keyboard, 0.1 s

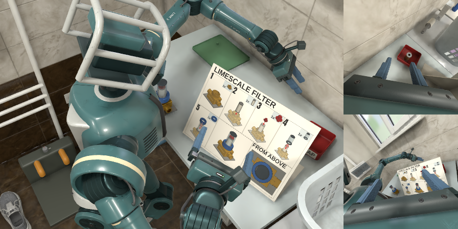R 126 686 494, 32 12 94, 88 33 -34, 110. L 455 924 928, 66 70 -27, -37 -1 -93, 50. Base. Camera 1134, 0 76 65, 100 0 0

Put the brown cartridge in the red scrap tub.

esc
